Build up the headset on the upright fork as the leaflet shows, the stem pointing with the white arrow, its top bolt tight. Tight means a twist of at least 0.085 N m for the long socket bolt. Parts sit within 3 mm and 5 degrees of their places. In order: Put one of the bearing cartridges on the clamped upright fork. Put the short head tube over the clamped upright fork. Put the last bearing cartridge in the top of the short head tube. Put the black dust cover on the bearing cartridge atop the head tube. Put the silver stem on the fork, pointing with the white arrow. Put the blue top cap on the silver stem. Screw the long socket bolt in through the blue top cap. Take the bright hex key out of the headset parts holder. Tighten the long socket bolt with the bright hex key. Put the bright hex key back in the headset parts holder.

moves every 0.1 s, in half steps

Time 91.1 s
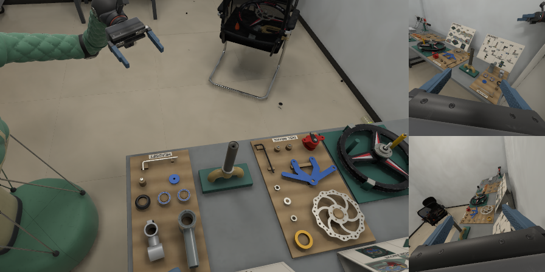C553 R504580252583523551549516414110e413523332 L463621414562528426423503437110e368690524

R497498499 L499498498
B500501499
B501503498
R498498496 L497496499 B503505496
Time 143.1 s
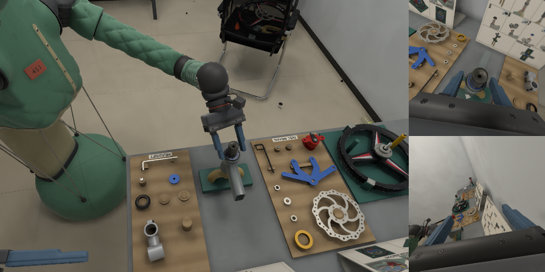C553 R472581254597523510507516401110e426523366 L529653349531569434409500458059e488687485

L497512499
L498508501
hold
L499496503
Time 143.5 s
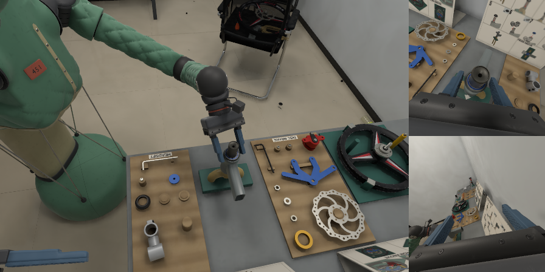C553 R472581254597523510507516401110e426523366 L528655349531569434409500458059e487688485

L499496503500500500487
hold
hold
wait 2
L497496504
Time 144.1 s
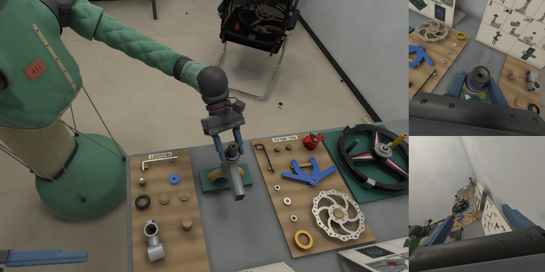C553 R472581254597523510507516401110e426523366 L529655349531569434409500458048e487688485

L496496506498500501497
hold
L496496506500500500500
L498496505
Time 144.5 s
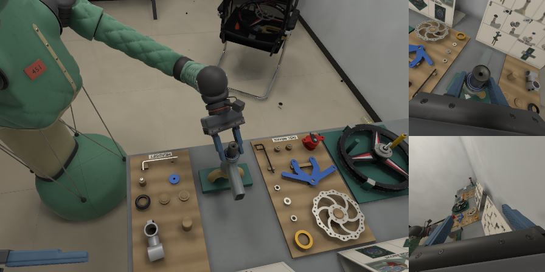C553 R472581254597523510507516401110e426523366 L528655349531568434409500458048e487688486

L500496504
hold
L499496503
hold
hold
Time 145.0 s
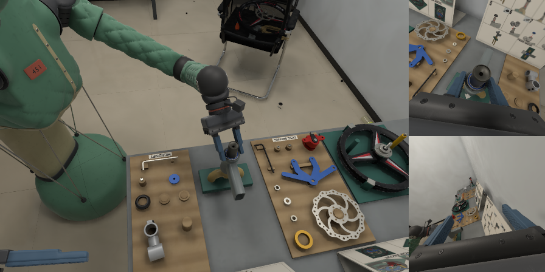C553 R472581254597523510507516401110e426523366 L528655349530569434409499458048e487688486

L497496504499500498516
hold
hold
L498496501
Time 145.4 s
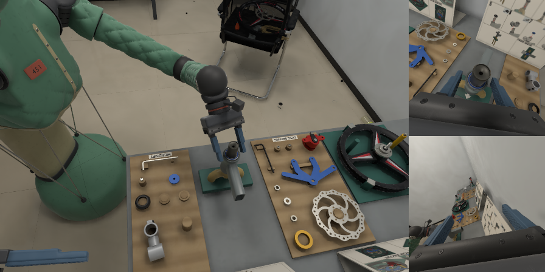C553 R472581254597523510507516401110e426523366 L528655349531568434409500458064e487688486

hold
hold
hold
L497492508
L492486515
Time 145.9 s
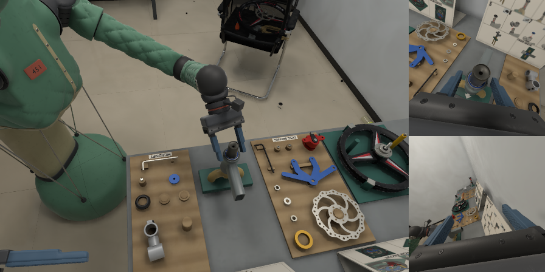C553 R472581254597523510507516401110e426523366 L528654350531568434409500458064e487688486

L486480527
L479474535500498500500
L467474536
L454480529e496510511
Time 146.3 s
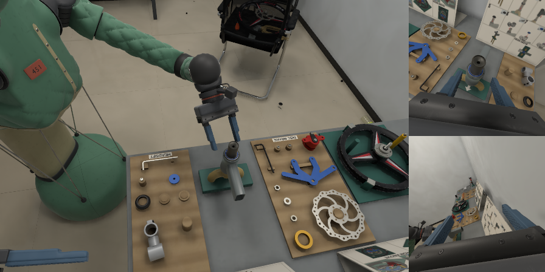C553 R472581254597523510507516401110e426523366 L524650356531568434410500457064e488688490

L441492516501498502500e492518502
L432504502e489520492
L421518483e485526483
L415532468e480532472
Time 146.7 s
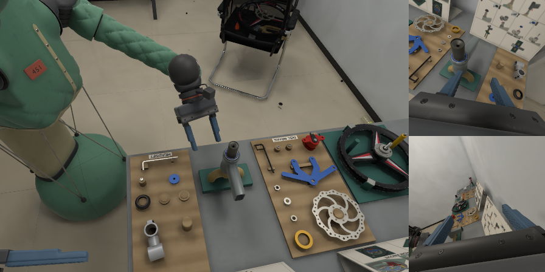C553 R472581254597523510507516401110e426523366 L508652355532569434410499456064e486692489

L413540458500498500500e475536463
L412542456e474536461
L408544454e473536458
L411542455500498500500e472534456
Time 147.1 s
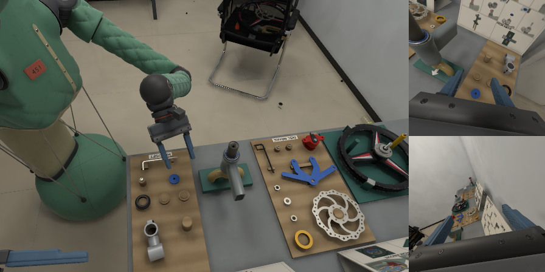C553 R472581254597523510507516401110e426523366 L489662345533569435411500455064e481699481

L410542453e471534454
L411544455e468534453
L417544458500498500500
L424544459
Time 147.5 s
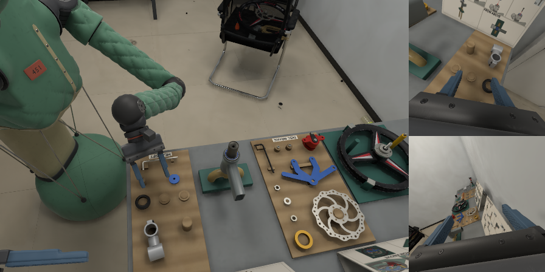C553 R472581254597523510507516401110e426523367 L471672335534569436412500453064e474705471

L440542465
L455538471
L470536479
L481526485500500500500
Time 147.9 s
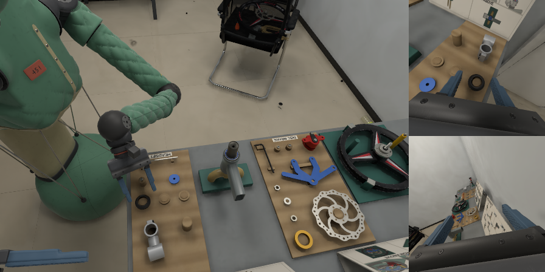C553 R472581254597523510507516401110e426523367 L463680329534569436412500453064e469710466

L491516491
L498510496
L500504500
hold
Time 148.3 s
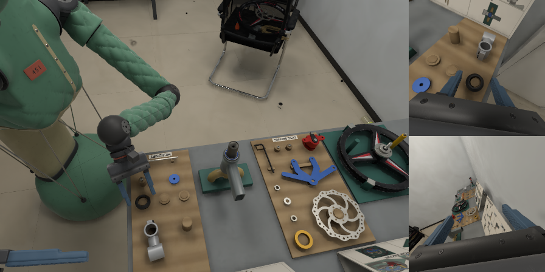C553 R472581254597523510507516401110e426523367 L463683328534569436412500453064e468711466

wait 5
L499500503
L501504502
L500510500
L499514498
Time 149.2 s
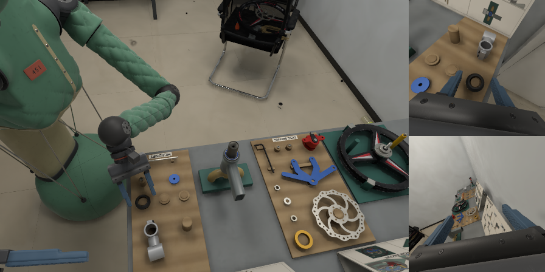C553 R472581254597523510507516401110e426523367 L463684328534569436412500453064e468712467

L500516500
L502516499
L500512500
L500506500
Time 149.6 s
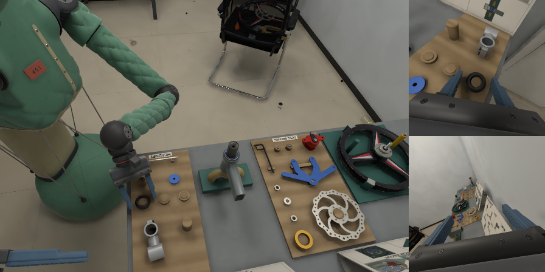C553 R472581254597523510507516401110e426523367 L463688327534569436412500453064e467714468

hold
hold
L497496504500500500460
L497496504500500500460
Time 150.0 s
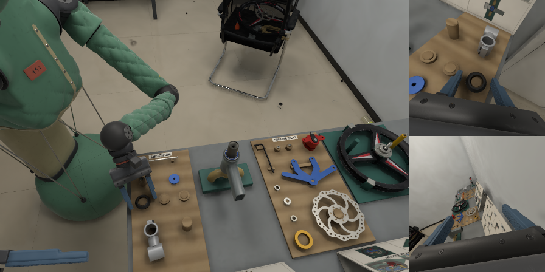C553 R472581254597523510507516401110e426523367 L463689327534569436412500453064e467714468

L498498501500500500460
L498498501500500500460
L499496503500500500490
L499496503500500500490
L498496501500500500490
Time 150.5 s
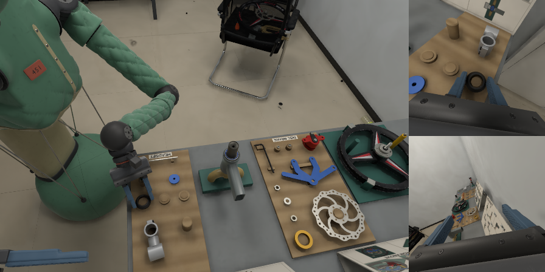C553 R472581254597523510507516401110e426523367 L463689327534569436412500453045e467714468

L498498501
hold
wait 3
L499490503
L499480503
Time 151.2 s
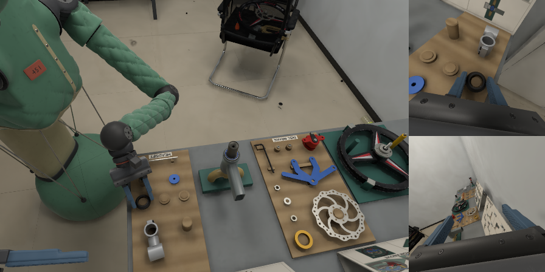C553 R472581254597523510507516401110e426523367 L463688327534569436412500453045e467714468

L498462501
L498450501
L499444503
L499446503
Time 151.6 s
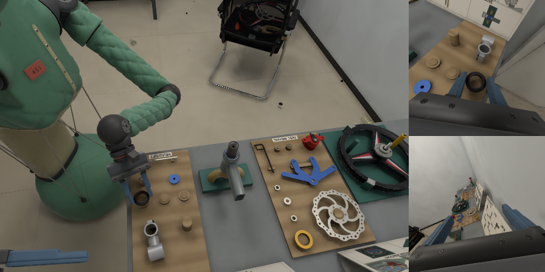C553 R472581254597523510507516401110e426523367 L463681327534569436412500453045e470709464

L499458503
L498474501
L498484501e497500495
L499492503
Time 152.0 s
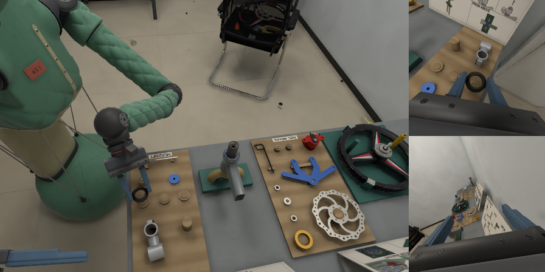C553 R472581254597523510507516401110e426523367 L463674327534569436412500453045e471706462

hold
hold
L499490503
L504482503
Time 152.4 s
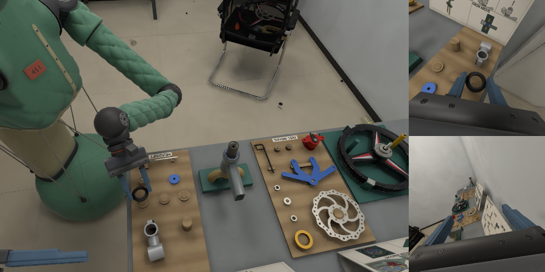C553 R472581254597523510507516401110e426523367 L463673327534569436412500453045e471706462

L514472506
L526466512
L542454517
L553448521500502500500
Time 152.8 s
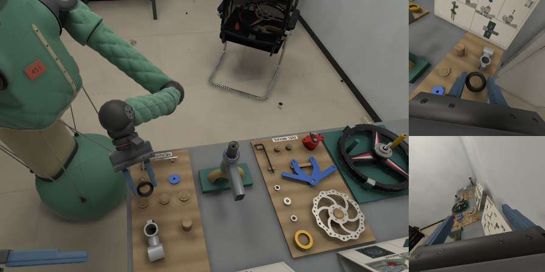C553 R472581254597523510507516401110e426523367 L467668329534569436412500453045e474702462

L569442527
L579440530
L585440532e528468524
L585442532499502498500e525470523
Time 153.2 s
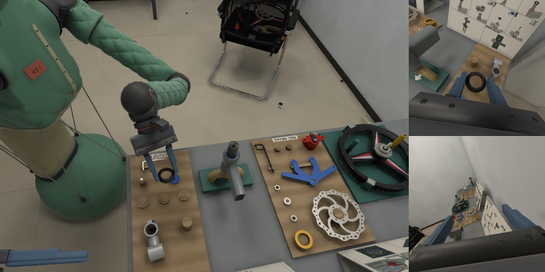C553 R472581254597523510507516401110e426523367 L485655334533569436411500454045e481694467

L587442531
L585442532
L585442532500500500500
L585442532500502500500
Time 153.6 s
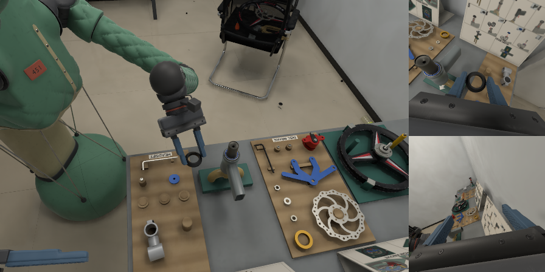C553 R472581254597523510507516401110e426523367 L503644341532569436411500455045e487686472

L585442532
L579450530e516470514
L572462529
L559480525500502500500
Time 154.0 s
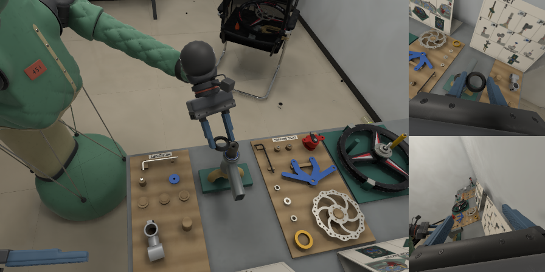C553 R472581254597523510507516401110e426523366 L521634347532569435410500456045e491678476

L545494518
L531504514
L518514509
L507518505
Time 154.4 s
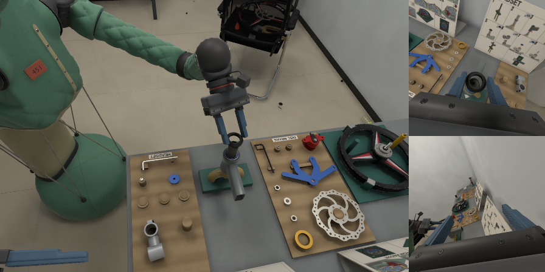C553 R472581254597523510507516401110e426523366 L528635349531570435410500457045e492677479

L501514502
L499508503
L497502504
hold
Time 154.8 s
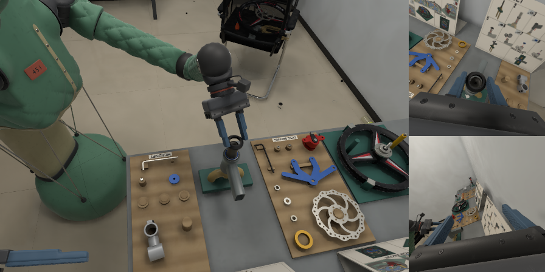C553 R472581254597523510507516401110e426523366 L529638349531569435410500457045e491679480

hold
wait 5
L498498501
L498500501
L498504501
